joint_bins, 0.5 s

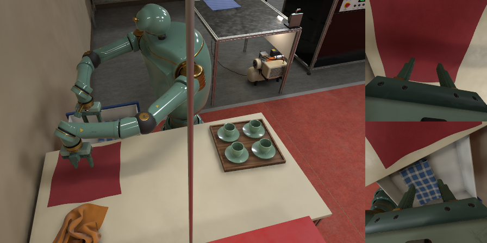R joints 94 9 -83 79 119 -115 50, 534 1 884, 0 0 -100, 85 -52 0, 56. L joints 93 23 -75 52 116 -116 -54, 658 224 883, -1 -1 -100, -87 50 1, 56. Torso joints 239. Base. Camera 653 1032 1774, -38 -61 -69, -84 55 -2

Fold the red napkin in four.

128 129 128 129 128 128 128 130 128 128 128 129 128 128 129 130 128 159 127 144
